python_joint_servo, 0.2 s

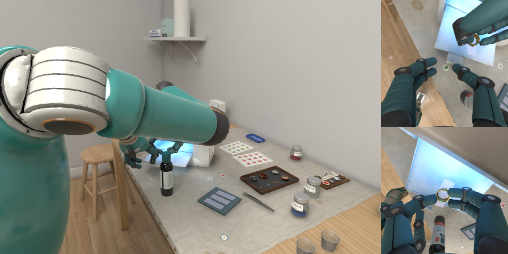R joints 72 41 -49 87 67 -98 106, 523 -142 832, 0 0 -100, 61 -79 -1, 18, tips 0 -22 130, 12 13 130, -12 13 131. L joints 89 13 -82 99 -141 95 37, 439 -103 830, 56 2 -83, 32 -93 19, 30, tips 0 24 145, 12 -23 147, -12 -23 147. Torso joints 452. Base. Camera -203 -515 1226, 88 34 -33, 36 -93 1
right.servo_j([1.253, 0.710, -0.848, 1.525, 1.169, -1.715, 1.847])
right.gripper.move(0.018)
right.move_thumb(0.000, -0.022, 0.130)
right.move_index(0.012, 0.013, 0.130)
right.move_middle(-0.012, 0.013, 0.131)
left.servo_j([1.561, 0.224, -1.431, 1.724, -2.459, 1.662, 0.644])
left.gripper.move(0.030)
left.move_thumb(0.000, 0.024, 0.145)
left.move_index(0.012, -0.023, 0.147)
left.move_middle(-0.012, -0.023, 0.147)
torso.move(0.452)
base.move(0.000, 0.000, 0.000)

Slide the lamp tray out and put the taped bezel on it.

right.servo_j([1.251, 0.712, -0.847, 1.528, 1.168, -1.715, 1.847])
right.gripper.move(0.003)
right.move_thumb(0.000, -0.018, 0.128)
right.move_index(0.012, 0.010, 0.129)
right.move_middle(-0.012, 0.011, 0.130)
left.servo_j([1.579, 0.212, -1.486, 1.723, -2.448, 1.636, 0.697])
left.gripper.move(0.029)
left.move_thumb(0.000, 0.024, 0.146)
left.move_index(0.012, -0.023, 0.146)
left.move_middle(-0.012, -0.023, 0.146)
